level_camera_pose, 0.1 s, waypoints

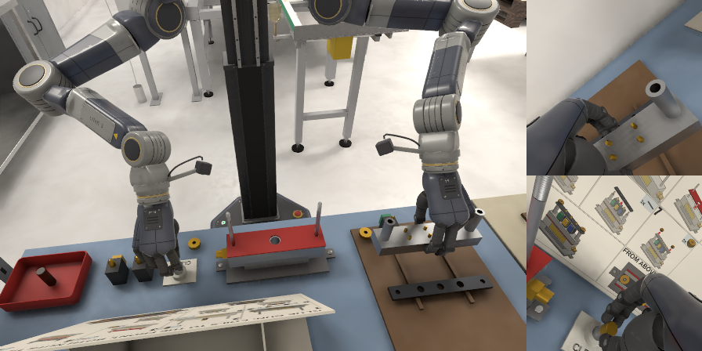R -207 575 358, 0 100 -2, 11 -2 -99, 11, tips 15 32 125, 24 57 127, 6 59 126, -10 40 66, -21 39 59. L 298 541 380, 0 100 -2, -11 2 99, 39, tips 15 -19 125, 23 -73 125, 8 -73 125, -11 -43 56, -22 -42 51. Base. Camera 1483, -3 69 72, 100 4 0
R448644340500600498511498401011t500500500i500500500m500500500r500500500l500500500 L574635345500600498489502599039t500500500i500500500m500500500r500500500l500500500 B500500500

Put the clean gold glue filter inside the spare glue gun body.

R448644340500600498511498401000t503527490i498490495m499491495r500500497l501500497 L574635345500600498489502599025t507451478i498527491m497524490
